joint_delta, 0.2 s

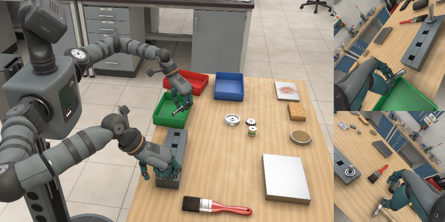R joints 109 69 -95 116 -99 68 -144, 455 -217 198, -1 1 -100, 97 24 -1, 48, tips 15 15 124, 24 78 125, 6 79 125, -10 40 66, -21 39 59. L joints 62 76 -62 108 83 -56 1, 456 268 99, 0 0 -100, -87 49 0, 10, tips 16 -36 123, 23 -61 125, 6 -61 124, -10 -42 56, -22 -42 51. Torso joints 725. Camera 589 -852 881, -14 80 -58, 99 16 -1

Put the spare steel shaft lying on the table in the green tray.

R500499500499499500500501t500501500i500500500m500500500r500500499l500500500 L455580511454674524241490t501487495i499507498m500507497r500500500l500500500
